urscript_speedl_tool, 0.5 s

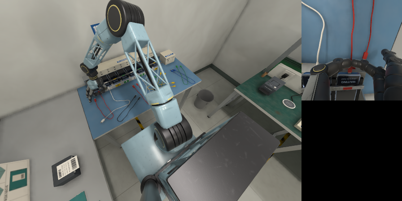R -452 779 559, -10 99 -13, -79 -16 -60, 0, tips 0 -11 159, 30 94 177, 0 7 161, -30 94 176. Base. Camera 1631, 0 85 53, 100 0 0

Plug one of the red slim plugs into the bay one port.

speedl(in_tool([-0.014, 0.000, -0.002, 0.00, 0.00, 0.00]), a=5)
rq_move(255)
set_thumb([0.000, 0.000, 0.000])
set_index([0.000, 0.000, 0.000])
set_middle([0.000, 0.000, 0.000])
set_ring([0.000, 0.000, 0.000])
set_base([0.000, 0.000, 0.000])
